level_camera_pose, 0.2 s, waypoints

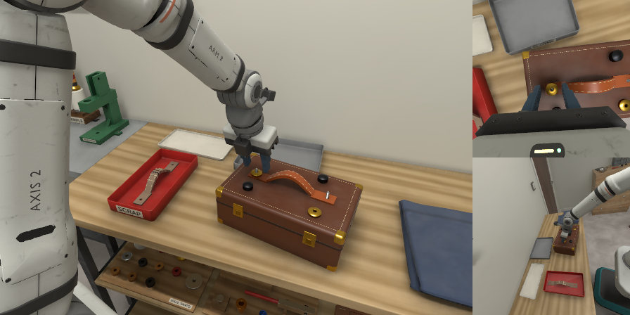R 44 409 585, 18 95 25, 85 -2 -53, 42. Camera 1355, -1 56 83, 100 1 0
R511602396518595525585498447042

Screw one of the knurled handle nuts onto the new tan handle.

R510600394515597521590495457042
